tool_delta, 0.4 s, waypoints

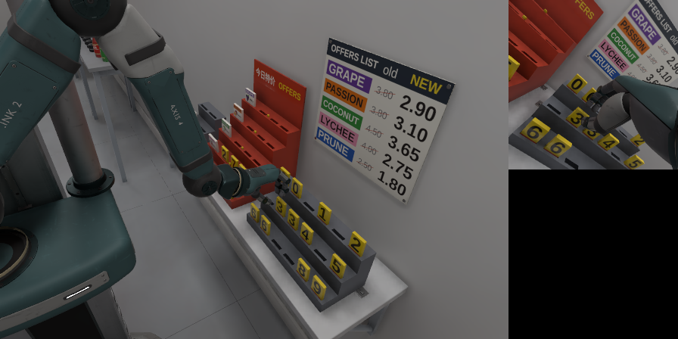R 62 543 624, 36 91 22, 77 -42 47, 21, tips 15 29 124, 24 64 125, 6 64 125. Base. Camera 688, 1 60 80, 100 -2 0

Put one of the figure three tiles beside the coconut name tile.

R500509535500500500499t500500500i500500500m500500500 B500500500
